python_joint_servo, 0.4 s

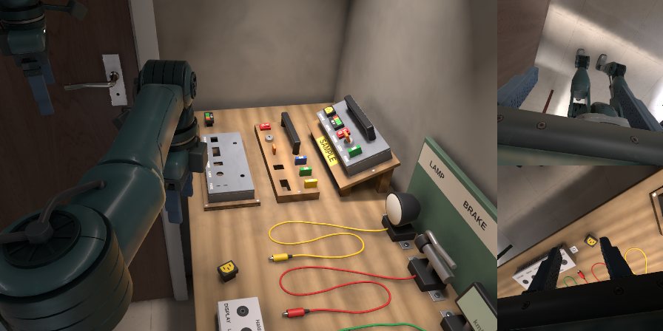R joints 94 22 -91 90 -86 91 -83, 474 -57 198, 0 0 -100, 48 88 0, 54. L joints 112 58 -84 134 -64 99 -101, 293 196 299, 0 0 -100, 0 -100 0, 110. Torso joints 456. Base. Camera 404 -546 650, 28 74 -61, 94 -34 2
right.servo_j([1.638, 0.387, -1.582, 1.576, -1.508, 1.589, -1.451])
right.gripper.move(0.054)
left.servo_j([1.960, 1.015, -1.473, 2.338, -1.121, 1.726, -1.771])
left.gripper.move(0.110)
torso.move(0.456)
base.move(0.000, 0.000, 0.000)

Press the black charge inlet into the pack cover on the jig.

right.servo_j([1.517, 0.308, -1.643, 1.281, -1.596, 1.476, -1.011])
left.servo_j([1.960, 1.016, -1.474, 2.337, -1.122, 1.726, -1.772])
